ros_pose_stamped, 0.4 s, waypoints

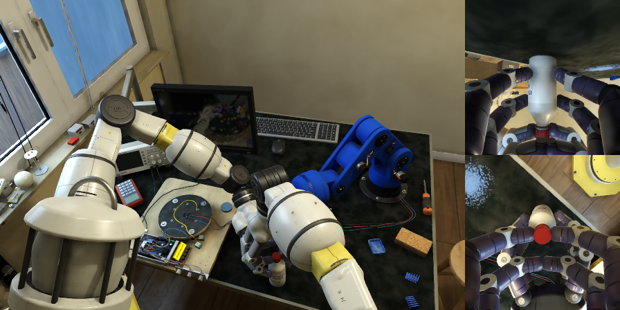R 592 227 127, 0 0 -100, -99 17 0, 20, tips 29 -22 210, 29 23 210, -29 9 210, -29 -10 209. L 588 209 65, -9 -87 -49, 99 -10 1, 34, tips 29 30 233, 29 -30 233, -29 -35 234, -29 36 233. Camera 223 -358 1202, 31 67 -67, 86 -49 -10
right_pose: {position: {x: 0.5920, y: 0.2267, z: 0.1271}, orientation: {x: -0.644, y: 0.765, z: 0.002, w: 0.001}}
right_gripper: {position: 0.0198}
right_thumb: {thumb_x: 0.0290, thumb_y: -0.0224, thumb_z: 0.2103}
right_index: {index_x: 0.0295, index_y: 0.0230, index_z: 0.2098}
right_middle: {middle_x: -0.0295, middle_y: 0.0090, middle_z: 0.2097}
right_ring: {ring_x: -0.0295, ring_y: -0.0095, ring_z: 0.2093}
left_pose: {position: {x: 0.5877, y: 0.2093, z: 0.0646}, orientation: {x: 0.641, y: 0.576, z: -0.375, w: 0.342}}
left_gripper: {position: 0.0344}
left_thumb: {thumb_x: 0.0294, thumb_y: 0.0303, thumb_z: 0.2331}
left_index: {index_x: 0.0295, index_y: -0.0297, index_z: 0.2329}
left_middle: {middle_x: -0.0295, middle_y: -0.0352, middle_z: 0.2339}
left_ring: {ring_x: -0.0295, ring_y: 0.0359, ring_z: 0.2334}

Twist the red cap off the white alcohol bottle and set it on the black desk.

right_pose: {position: {x: 0.5814, y: 0.2266, z: 0.1263}, orientation: {x: -0.786, y: 0.618, z: 0.000, w: 0.000}}
right_gripper: {position: 0.0053}
right_thumb: {thumb_x: 0.0291, thumb_y: -0.0046, thumb_z: 0.2001}
right_index: {index_x: 0.0295, index_y: -0.0036, index_z: 0.1955}
right_middle: {middle_x: -0.0295, middle_y: -0.0161, middle_z: 0.1930}
right_ring: {ring_x: -0.0295, ring_y: 0.0161, ring_z: 0.1936}
left_pose: {position: {x: 0.5877, y: 0.2094, z: 0.0543}, orientation: {x: 0.641, y: 0.576, z: -0.378, w: 0.340}}
left_gripper: {position: 0.0199}
left_thumb: {thumb_x: 0.0295, thumb_y: 0.0042, thumb_z: 0.2226}
left_index: {index_x: 0.0295, index_y: 0.0071, index_z: 0.2169}
left_middle: {middle_x: -0.0295, middle_y: 0.0062, middle_z: 0.2177}
left_ring: {ring_x: -0.0295, ring_y: -0.0047, ring_z: 0.2176}
